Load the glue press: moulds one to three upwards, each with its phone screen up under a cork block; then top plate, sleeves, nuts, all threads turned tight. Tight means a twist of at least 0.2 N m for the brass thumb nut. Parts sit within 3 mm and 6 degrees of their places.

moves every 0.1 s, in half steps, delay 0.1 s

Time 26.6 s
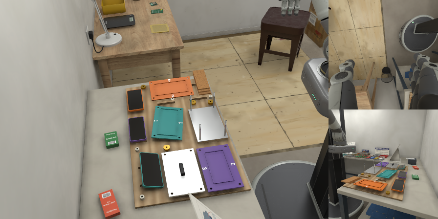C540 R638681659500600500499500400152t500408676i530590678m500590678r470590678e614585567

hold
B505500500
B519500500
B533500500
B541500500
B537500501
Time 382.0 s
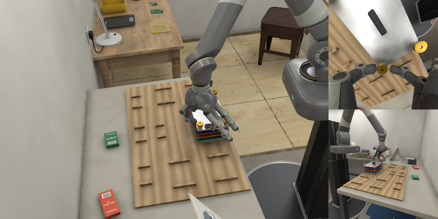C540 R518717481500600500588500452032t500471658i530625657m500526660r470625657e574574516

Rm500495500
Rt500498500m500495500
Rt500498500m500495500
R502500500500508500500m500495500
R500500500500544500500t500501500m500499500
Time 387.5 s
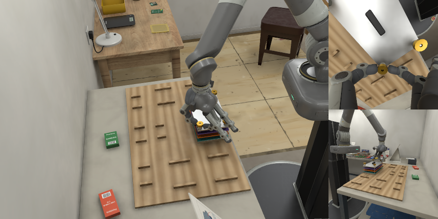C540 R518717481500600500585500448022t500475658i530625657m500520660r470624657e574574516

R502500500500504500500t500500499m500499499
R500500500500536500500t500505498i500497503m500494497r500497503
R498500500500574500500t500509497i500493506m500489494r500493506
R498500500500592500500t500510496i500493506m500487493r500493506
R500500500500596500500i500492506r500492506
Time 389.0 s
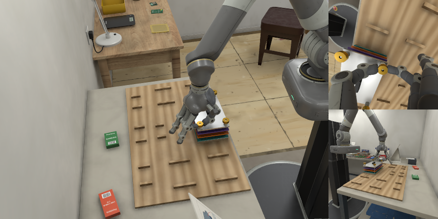C540 R518717481500600500406500466018t500477657i530600674m500518660r470601675e578572499

R502500501500596500500
R502500501500596500500
R502500501500596500500
R502500501500592500500t500507497m500487494r500506497
R502500501500562500500t500503499m500494498r500503499e508502475
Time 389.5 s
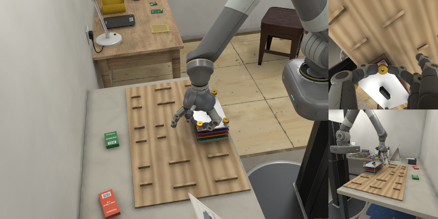C540 R517717481500600500416500555018t500477657i530595676m500518660r470601674e579572491

R502500501500524500500t500499500m500500501r500499501
Rt500498500m500502500
Rt500497500m500502500
Rt500496500m500503499
Rt500495500i500512494m500506499r500510494
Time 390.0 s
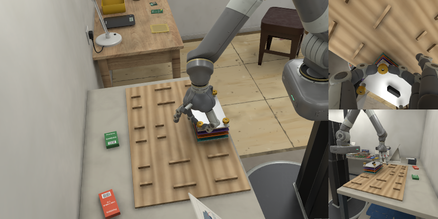C540 R518717481500600500428500570024t500474658i530595676m500521661r470601675e580572488

Rt500498500i500517491r500516489
Ri500517490m500503500r500512492
Ri500516489r500513490
Ri500513490
R500500500500474500500r500506495
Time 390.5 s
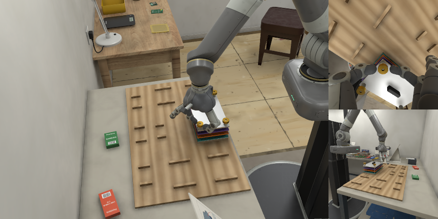C540 R518718481500600500428500570031t500472658i530618663m500526660r470618663e580572488

R500500500500434500500i500505496r500505495
R500498500500410500500
R500498498500402500500i500501499r500503497
R500500498500402500500r500505496
R500500500500404500500i500502498
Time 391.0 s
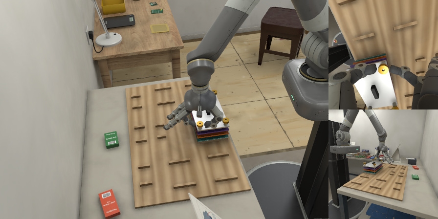C540 R518717481500600500400500505031t500472658i530623659m500526660r470621661e579572493

R500500500500404500500
R500500500500404500500r500501499
R500500500500404500500
R502500500500404498500
R502500500500404498500
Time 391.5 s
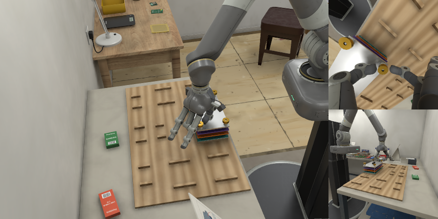C540 R518717481500600500437500423031t500472658i530623659m500526660r470625657e578572501

R500500500500404500500
R500500500500404500500
R502500500500404500500
R502500500500402500500
R502500501500404500500t500501500i500502498m500499500
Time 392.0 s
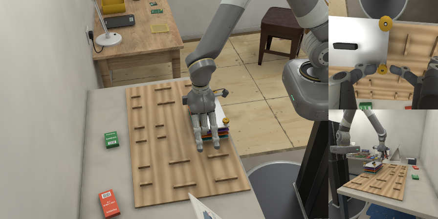C540 R518717480500600500525500403031t500472658i530623659m500526660r470625657e576573508

R500500502500430500500t500505500m500495500
R500500500500470500500
Rm500495500
Rt500498500m500495500
Rm500495500
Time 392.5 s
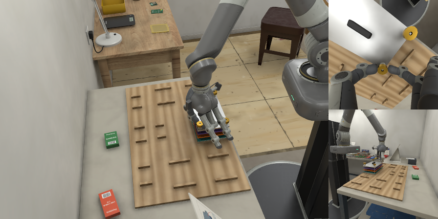C540 R518717481500600500562500422023t500475658i530622660m500521660r470625657e575574512

R500500500500504500500m500499500
R500500500500528500500t500508497i500501499m500490495r500497503
R498500500500568500500t500515493i500497502m500480488r500493506
R498500500500590500500t500519490i500494505m500473482r500493506
R498498500500596500500t500517491i500493506r500492506
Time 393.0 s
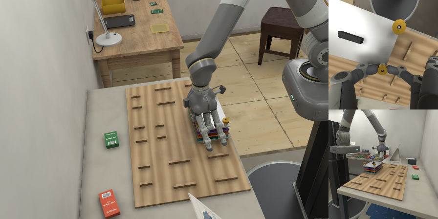C540 R518718480500600500532500405019t500476657i530618663m500518659r470621661e575573510

R498498500500598500500t500518491i500494504m500473483r500492506
R498498500500596500500i500495503r500492506
R498498500500596500500i500495503r500492505
R499498502500596500500i500493504r500492505
R500498502500596500500i500492504m500472483r500492505
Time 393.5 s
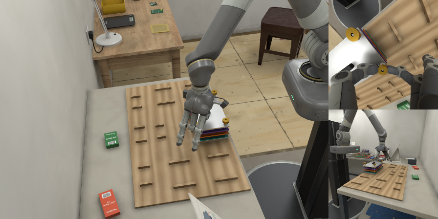C540 R518718480500600500443500418018t500477657i530608670m500518659r470608669e577572503

R500498502500596500500i500493504r500492504
R500498502500596500500i500494503r500494503
R500498502500596500500i500494503r500496502
R501498504500596500500r500495502
R503498503500598500500
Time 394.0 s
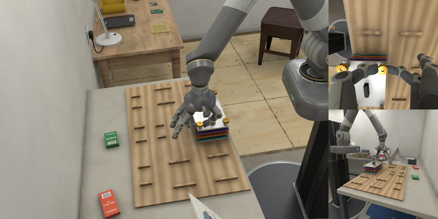C540 R517718481500600500400500498018t500477657i530598675m500518659r470599674e578572496

R503500503500598500500i500497501
R503500503500596500500t500516491m500473483
R505498503500570500500t500508496i500499500m500486493
R504498501500532500500t500499500i500502499m500499500r500501500
Rt500498500m500501500
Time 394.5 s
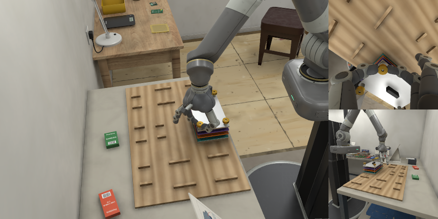C540 R517718481500600500428500569019t500477657i530594676m500518660r470595676e580572489

Rt500497500m500502500
Rt500497499i500501500m500502499
Rt500495500i500510495m500505499r500509495
Rt500498500i500516491m500506499r500517490
Ri500516490m500505500r500517490
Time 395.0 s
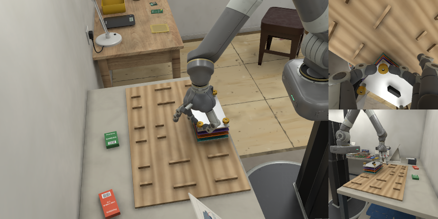C540 R518717481500600500429500570029t500472657i530601673m500524660r470601674e580572489

Ri500516489m500502501r500516489
R500500500500476500500i500513490m500500501r500513490
R500500500500434500500i500510492
R498500500500406500500m500499500r500506495
R498500500500398500500
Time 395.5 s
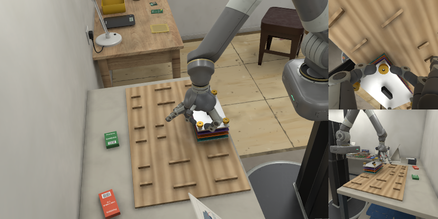C540 R518718481500600500409500542032t500472657i530623658m500527660r470623659e580572491

R500500498500398500500
R500500500500398500500
R500500500500398500500
R502500500500400500500
R502500500500400500500
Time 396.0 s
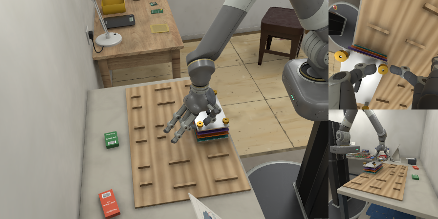C540 R518718481500600500415500447031t500472657i530624657m500526660r470625657e578572499

R500500500500398500500
R500500500500398498500
R502500500500400498500
R502500500500400500500
R502500500500398502500
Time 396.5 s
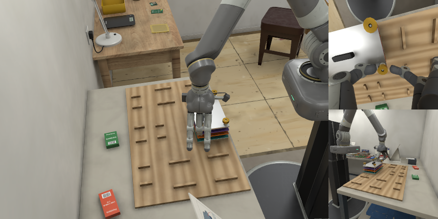C540 R518718480500600500497500400031t500472657i530624657m500526660r470625657e576573507

R500500500500398500500
R500500502500400500500
R500500502500422500500t500505501m500495500
R500500500500464500500
R500500500500494500500t500504500m500495500
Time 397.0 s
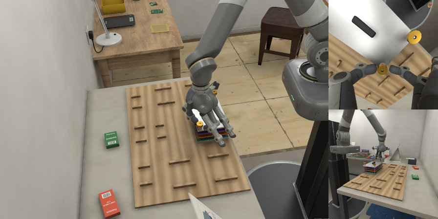C540 R518718481500600500573500431027t500473658i530624657m500524660r470625657e574574514

Rt500498500m500495500
Rm500495500
R500500498500502500500m500498500
R500500500500524500500t500507497i500498502m500491495r500497503
R498500500500564500500t500515493i500493506m500480488r500493506
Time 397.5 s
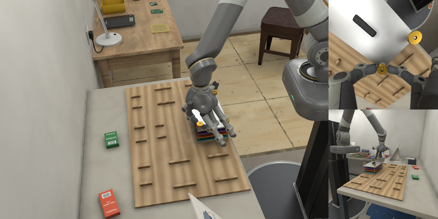C540 R518718480500600500571500429023t500473658i530624657m500519660r470625657e574574514

R498498500500590500500t500519490m500473482r500493506
R498498500500596500500i500492506r500492506
R498498500500596500500t500518491i500492506m500472483r500492506
R498498500500598500500i500492506r500492506
R498498500500598500500i500492505r500492505
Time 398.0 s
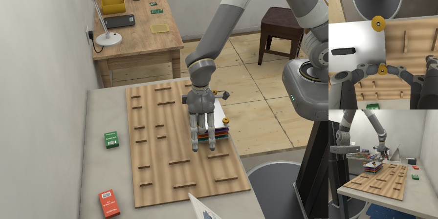C540 R518718480500600500493500400018t500476657i530613666m500518659r470613666e575573508

R500498500500598500500i500492505r500492505
R500498502500598500500i500492505m500472482r500493504
R500498502500596500500t500518490i500492505r500493504
R500498502500596500500
R501498504500598500500r500495502
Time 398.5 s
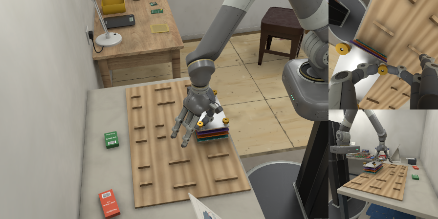C540 R518718480500600500415500447018t500477657i530601674m500518659r470602673e577572500

R501498504500598500500
R503498503500598500500i500499500r500496502
R503498503500596500500r500496502
R503498503500596498500e508500465
R503498503500576498500t500509495m500484492r500499500
